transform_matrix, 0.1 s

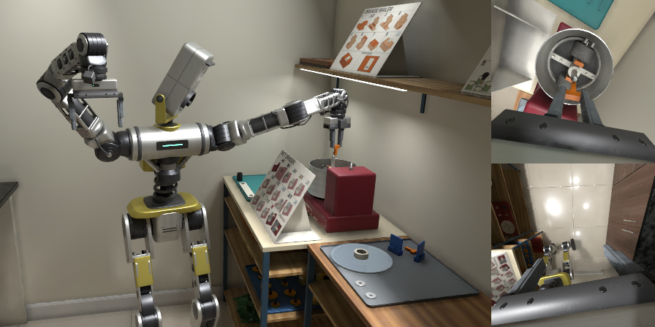R 402 -279 517, 0 0 -100, 0 -100 0, 110. L 100 725 313, 3 0 -100, -5 100 0, 28. Base. Camera 1647 -386 749, -88 39 -27, 40 92 2
right matrix: 1.000 0.000 0.000 0.402 0.000 -1.000 0.000 -0.279 0.000 0.000 -1.000 0.517; gripper: 0.110
left matrix: -0.998 -0.051 0.033 0.100 -0.051 0.999 0.003 0.725 -0.033 0.002 -0.999 0.313; gripper: 0.028
base: 0.000 0.000 0.000

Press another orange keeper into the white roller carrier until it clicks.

right matrix: 1.000 0.000 0.000 0.402 0.000 -1.000 0.000 -0.280 0.000 0.000 -1.000 0.517
left matrix: -0.999 0.037 0.009 0.122 0.037 0.999 -0.004 0.720 -0.009 -0.004 -1.000 0.320; gripper: 0.025
